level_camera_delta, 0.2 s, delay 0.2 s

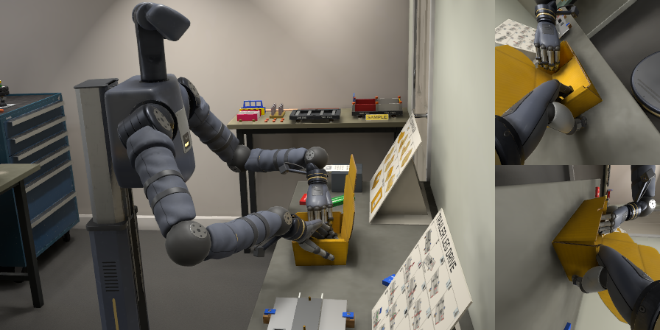R 180 707 1528, 72 69 -6, 8 -1 100, 7, tips 13 43 123, 20 64 124, 4 65 124, -13 63 122, -28 65 110. L 162 719 1747, 1 100 -2, 8 2 100, 28, tips 15 -26 124, 21 -69 125, 4 -68 125, -12 -68 122, -27 -70 109. Base. Camera 736, -2 28 96, 100 6 0

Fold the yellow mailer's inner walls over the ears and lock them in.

R503508498499500500499t502502500i500501500m500501501r500498500l500500500 L500509502502500500502t500500500i501495501m500501500r500500500l500500500 B500500500
